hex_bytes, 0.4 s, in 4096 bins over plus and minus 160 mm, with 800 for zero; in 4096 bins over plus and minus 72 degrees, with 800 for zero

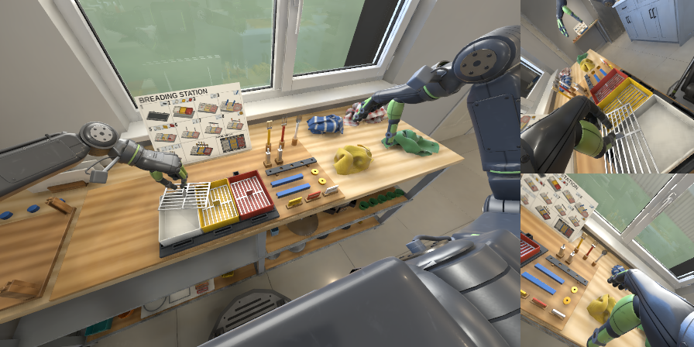R 311 278 413, 0 100 0, -35 0 94, 96, tips 15 -12 123, 21 106 124, 4 106 125, -13 107 122, -28 104 102. L -261 438 336, 6 100 1, -97 6 -22, 1, tips 16 -35 122, 17 -58 123, 6 -44 73, -10 -40 64, -21 -39 58. Base. Camera 1371, 0 75 66, 100 0 0

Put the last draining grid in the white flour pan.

8067FA7FB8008008000008008008008008008008008008008008008008008008007C57E181F7FF7FB82EE2F800800800800800800800800800800800800800800800800800800
